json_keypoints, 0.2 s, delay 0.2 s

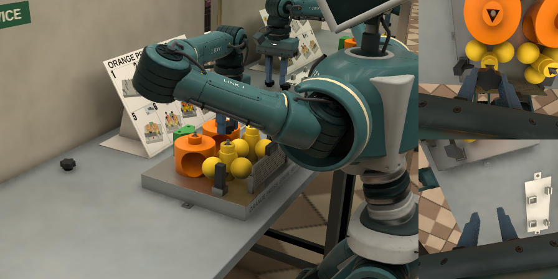R 338 -224 208, -1 0 -100, 100 -1 -1, 31. L 311 105 180, 0 0 -100, -18 -98 0, 35. Base. Camera -236 1103 644, 47 -79 -40, -86 -52 1
{"right": {"points": [338.6, -224.4, 328.5, 312.3, -224.3, 208.6, 363.5, -224.7, 208.3]}, "left": {"points": [311.2, 104.6, 299.6, 306.4, 77.4, 179.6, 316.5, 131.7, 179.6]}, "base": [0.0, 0.0, 0.000]}

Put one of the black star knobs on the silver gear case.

{"right": {"points": [338.8, -224.3, 328.4, 312.5, -224.2, 208.6, 363.7, -224.7, 208.3]}, "left": {"points": [310.2, 103.4, 291.5, 306.2, 77.2, 171.6, 315.6, 128.6, 171.4]}}
